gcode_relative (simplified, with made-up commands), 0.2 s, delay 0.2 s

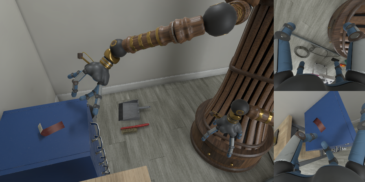R 824 -721 910, 74 -33 -59, -54 24 -81, 26, tips 0 -23 179, 146 0 157, 0 23 179, -146 0 157. L 401 -73 520, -1 -3 -100, -82 -57 2, 195, tips 0 110 179, 110 0 179, 0 -110 179, -110 0 179. Camera 1208 -170 1502, -62 -39 -68, -52 85 -1

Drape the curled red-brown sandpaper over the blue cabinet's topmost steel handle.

T1 G91 G1 X0.0 Y0.0 Z0.0 A0.0 B0.0 C0.0 S25.7
T2 G91 G1 X-0.1 Y0.2 Z-18.3
